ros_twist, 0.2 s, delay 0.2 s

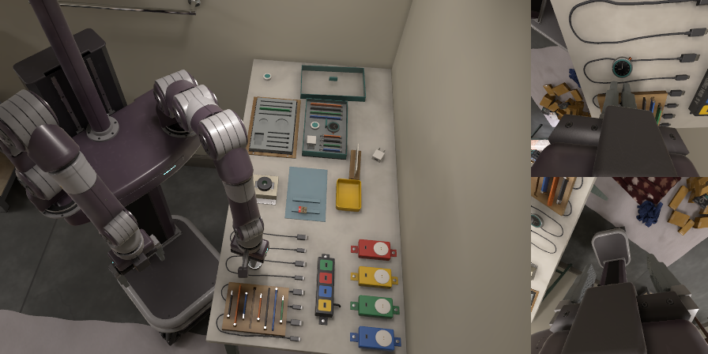R 320 -135 1053, 0 0 -100, 0 -100 0, 94. L 430 120 890, 0 0 -100, 88 47 0, 10. Base. Camera 853 -194 2146, -41 36 -84, 66 75 0

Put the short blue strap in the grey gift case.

right_twist: {linear: {x: 0.000, y: 0.000, z: 0.000}, angular: {x: 0.00, y: 0.00, z: 0.00}}
right_gripper: {position: 0.094}
left_twist: {linear: {x: 0.123, y: -0.145, z: 0.001}, angular: {x: -0.02, y: 0.02, z: 0.42}}
left_gripper: {position: 0.010}
cmd_vel: {linear: {x: 0.000, y: 0.000}, angular: {z: 0.00}}
